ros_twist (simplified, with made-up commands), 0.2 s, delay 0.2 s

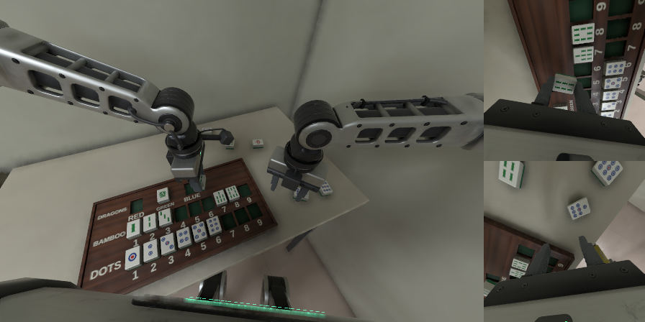R 334 -90 73, 0 0 -100, -39 -92 0, 56. L 344 141 79, 0 0 -100, -99 -12 0, 39. Base. Head 5 50. Camera 117 7 441, 64 5 -77, 9 -100 0

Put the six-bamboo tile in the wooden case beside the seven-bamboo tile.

right_twist: {linear: {x: 0.047, y: -0.093, z: -0.042}, angular: {x: 0.00, y: 0.00, z: 0.32}}
right_gripper: {position: 0.056}
left_twist: {linear: {x: -0.060, y: -0.037, z: -0.030}, angular: {x: 0.00, y: 0.01, z: 0.58}}
left_gripper: {position: 0.030}
cmd_vel: {linear: {x: 0.000, y: 0.000}, angular: {z: 0.00}}
head: {pan: 0.00, tilt: 0.00}
